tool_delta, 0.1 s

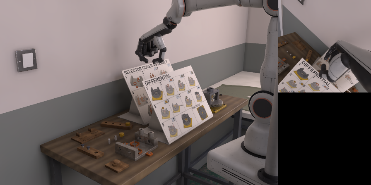R 50 272 1344, -1 100 2, -87 -2 49, 9, tips 25 45 154, 25 88 156, 9 61 105, -14 57 94, -30 55 84. Base. Camera 1457, 0 29 96, 100 2 0

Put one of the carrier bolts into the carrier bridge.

R536520501499502482499t500500500i500499500m500500500r500500500l500500500 B500500500
